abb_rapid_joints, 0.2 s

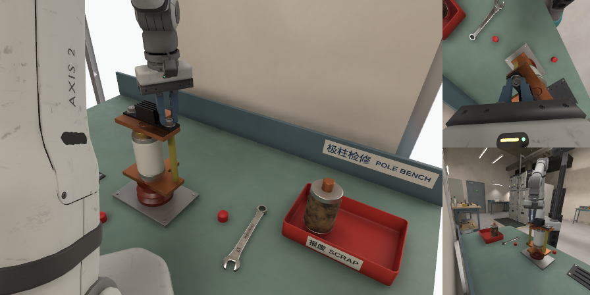R joints -70 24 104 0 52 154, 231 480 263, 0 -1 -100, -99 -12 0, 16. Torso joints 526. Base. Camera 162 -135 594, 25 79 -56, 95 -30 0
MoveAbsJ [-70.3,24.1,104.2,0.1,52.1,153.6], vmax, fine, tool0;
g_MoveTo 16.0;
Set_torso [525.9];
Set_base [0.0,0.0,0.0];

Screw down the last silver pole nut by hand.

MoveAbsJ [-70.3,24.1,104.2,0.0,52.1,153.6], vmax, fine, tool0;
g_MoveTo 31.0;
Set_base [-0.1,0.0,0.0];
